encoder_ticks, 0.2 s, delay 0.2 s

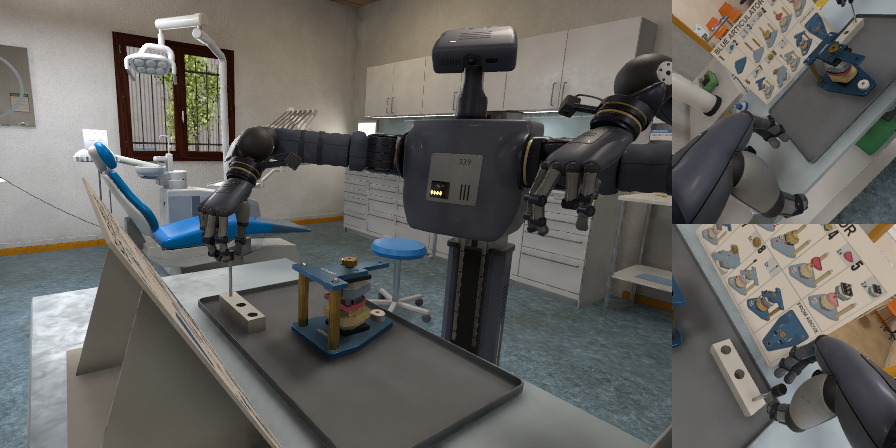R joints 96 58 -95 108 70 -60 42, 573 -230 119, 0 0 -100, 97 25 0, 28, tips 15 25 125, 24 68 126, 6 69 126, -10 40 66, -21 39 60. L joints 91 86 -62 133 98 -76 20, 389 279 227, 0 0 -100, -87 50 0, 68, tips 15 -5 125, 24 -88 125, 6 -88 126, -10 -40 66, -22 -39 59. Torso joints 658. Camera 1031 389 330, -76 -61 -20, -63 77 3
3139,2709,972,3276,2841,1365,2524,28,15,25,125,24,68,126,6,69,126,-10,40,66,-21,39,60,3080,3031,1341,3562,3161,1186,2272,68,15,-5,125,24,-88,125,6,-88,126,-10,-40,66,-22,-39,59,658

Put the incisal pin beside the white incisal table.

3139,2709,972,3276,2841,1364,2524,9,15,35,125,24,56,126,6,60,126,-10,40,67,-21,39,60,3080,3031,1341,3562,3161,1186,2272,68,15,-5,125,24,-88,125,6,-89,126,-10,-40,66,-21,-39,59,658
